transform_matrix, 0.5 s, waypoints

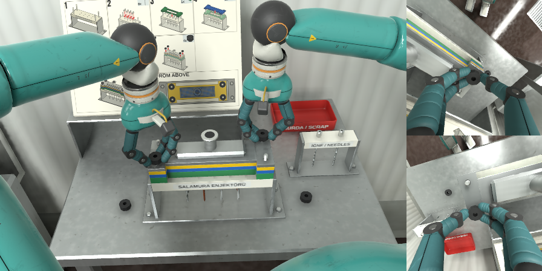R 468 -128 190, -1 1 -100, 52 85 0, 16, tips 0 -17 145, 12 15 146, -12 16 146. L 494 96 190, 0 0 -100, -23 97 0, 16, tips 0 18 145, 12 -15 146, -12 -16 147. Base. Camera -24 165 692, 71 -24 -66, -36 -93 -5
right matrix: -0.851 0.525 -0.005 0.468 0.525 0.851 0.008 -0.128 0.009 0.004 -1.000 0.190; gripper: 0.016; thumb: 0.000 -0.017 0.145; index: 0.012 0.015 0.146; middle: -0.012 0.016 0.146
left matrix: -0.972 -0.234 -0.002 0.494 -0.234 0.972 0.001 0.096 0.001 0.001 -1.000 0.190; gripper: 0.016; thumb: 0.000 0.018 0.145; index: 0.012 -0.015 0.146; middle: -0.012 -0.016 0.147
base: 0.000 0.000 0.000

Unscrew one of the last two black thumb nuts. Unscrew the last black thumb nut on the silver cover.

right matrix: -0.861 0.509 -0.006 0.468 0.509 0.861 0.007 -0.128 0.009 0.003 -1.000 0.191; gripper: 0.030; thumb: 0.000 -0.025 0.145; index: 0.012 0.023 0.146; middle: -0.012 0.024 0.147
left matrix: -0.967 -0.253 -0.002 0.494 -0.253 0.967 0.001 0.096 0.001 0.001 -1.000 0.190; gripper: 0.030; thumb: 0.000 0.025 0.146; index: 0.012 -0.024 0.147; middle: -0.012 -0.024 0.147
